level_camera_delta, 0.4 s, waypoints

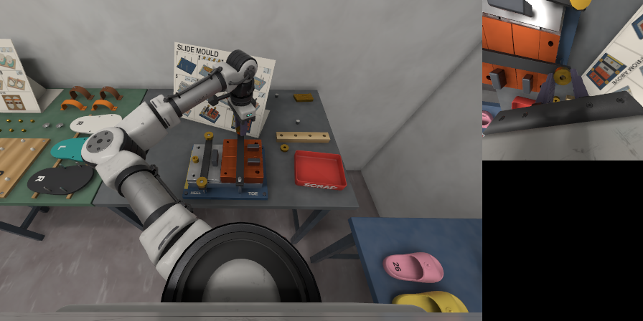R -1 488 489, -1 100 0, -42 -1 91, 31. Base. Head 0 54. Camera 599, 0 81 58, 100 0 0

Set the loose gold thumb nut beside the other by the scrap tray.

R500498500501391500469 B500500500 E499500
